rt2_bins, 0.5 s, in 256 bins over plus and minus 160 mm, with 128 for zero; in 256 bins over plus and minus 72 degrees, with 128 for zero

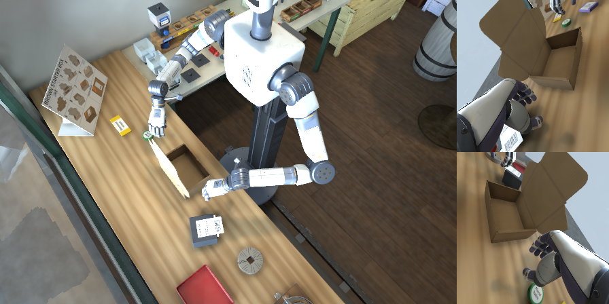R 425 -229 928, 0 0 -100, 71 70 0, 37, tips 15 21 124, 21 73 125, 4 73 125, -13 73 121, -27 75 109. L 429 201 928, 1 0 -100, -70 71 0, 36, tips 15 -21 124, 21 -72 125, 4 -73 126, -13 -73 121, -28 -75 109. Base. Camera 759 661 2244, -33 -39 -86, -77 63 2

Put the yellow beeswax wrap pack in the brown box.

0 170 50 115 128 127 100 41 128 110 128 128 144 128 128 145 129 128 145 128 128 144 126 128 128 128 128 128 128 159 128 128 128 128 128 128 128 128 128 128 128 128 128 128 128 128 128 128
